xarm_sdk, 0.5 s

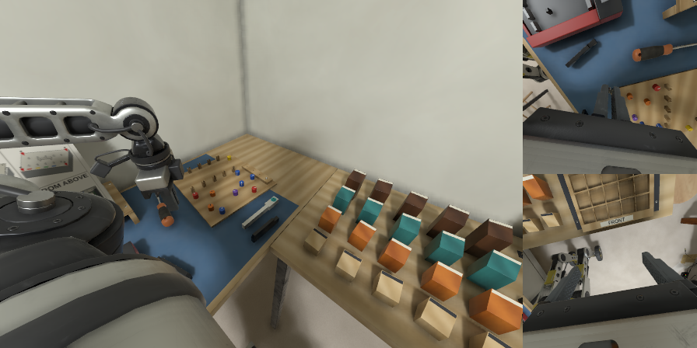R 294 -407 248, 0 0 -100, 0 -100 0, 110. L 194 410 146, 0 0 -100, 57 82 0, 8. Base. Head 40 37. Camera 106 56 460, 61 51 -60, 64 -77 0
right.set_servo_cartesian([294.0, -406.8, 248.0, 180.0, 0.0, 0.0])
right.set_gripper_position(850)
left.set_servo_cartesian([193.8, 410.1, 145.6, 180.0, 0.0, 145.0])
left.set_gripper_position(61)
base.move(0.0, 0.0, 0.0)
head.move(40.0, 37.2)

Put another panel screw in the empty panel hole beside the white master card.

right.set_servo_cartesian([294.2, -406.7, 248.0, 180.0, 0.0, 0.0])
left.set_servo_cartesian([193.9, 410.6, 145.2, 180.0, -0.1, 144.8])
left.set_gripper_position(2)
base.move(-19.5, -0.1, 2.4)
